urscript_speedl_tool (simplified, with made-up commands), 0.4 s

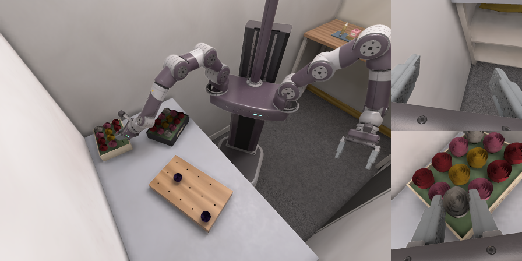R -436 786 645, -78 61 15, 19 1 98, 34. L 606 728 420, -37 66 -66, -62 35 70, 94. Base. Camera 904, -4 77 64, 100 5 0

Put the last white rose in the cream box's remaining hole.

right: speedl(in_tool([-0.015, -0.001, 0.006, 0.00, 0.00, 0.00]), a=5)
right: rq_move(168)
left: speedl(in_tool([0.000, 0.000, 0.000, 0.00, 0.00, 0.00]), a=5)
left: rq_move(0)
set_base([0.000, 0.000, 0.000])
